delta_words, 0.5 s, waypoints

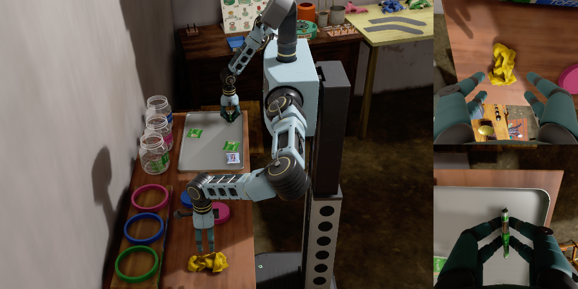R -5 1254 1944, 0 100 0, 100 0 0, 1, tips 19 -9 130, 19 9 129, -19 9 129, -19 -9 129. L -102 1156 1079, 0 100 0, -4 0 100, 66, tips 19 41 131, 19 -41 131, -19 -41 131, -19 41 131. Base. Camera 1272, -3 59 81, 100 6 0

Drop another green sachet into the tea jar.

R left 40 up 50 near 40 tipaway 0 close 1t500505498i500493498m500492498r500508497 L tipaway 0 open 1t500500500i500500500m500499500r500500500 B500500500
